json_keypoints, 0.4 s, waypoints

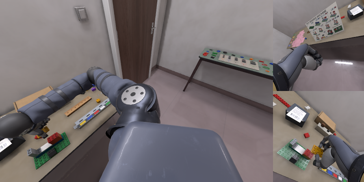R 535 -194 135, -1 0 -100, 86 -51 -1, 16, tips 17 25 107, 18 67 108, 6 45 63, -10 43 56, -22 42 51. L 398 359 321, 0 0 -100, -100 0 0, 0, tips 15 -41 124, 23 -50 125, 6 -49 125, -10 -41 60, -22 -40 55. Base. Head -83 46. Camera 60 -79 601, 8 -69 -72, -99 -12 0
{"right": {"points": [535.9, -194.2, 254.9, 519.4, -184.8, 135.0, 550.5, -203.2, 134.8], "thumb": [17.3, 25.0, 107.1], "index": [17.8, 66.8, 108.3], "middle": [6.1, 45.4, 62.5], "ring": [-9.8, 42.7, 55.9], "little": [-22.1, 42.1, 50.8]}, "left": {"points": [397.6, 359.5, 440.9, 387.8, 359.5, 320.9, 407.8, 359.5, 320.9], "thumb": [15.0, -41.2, 123.5], "index": [23.4, -50.0, 125.2], "middle": [5.9, -49.5, 124.6], "ring": [-9.8, -41.1, 60.2], "little": [-21.6, -40.3, 54.8]}, "base": [0.0, 0.0, 0.000], "head": [-1.451, 0.800]}

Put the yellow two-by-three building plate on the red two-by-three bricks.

{"right": {"points": [539.1, -188.7, 196.9, 530.7, -182.2, 76.9, 547.2, -194.8, 76.9], "thumb": [17.4, 34.9, 102.8], "index": [19.4, 56.0, 103.8], "middle": [6.1, 45.4, 62.4], "ring": [-9.9, 42.8, 55.7], "little": [-21.8, 42.1, 50.7]}, "left": {"points": [397.4, 359.1, 440.9, 387.6, 359.0, 320.9, 407.6, 359.1, 320.9], "thumb": [15.1, -43.5, 122.7], "index": [23.4, -48.7, 125.0], "middle": [6.1, -48.5, 124.0], "ring": [-9.9, -41.1, 59.5], "little": [-20.7, -40.2, 54.2]}}
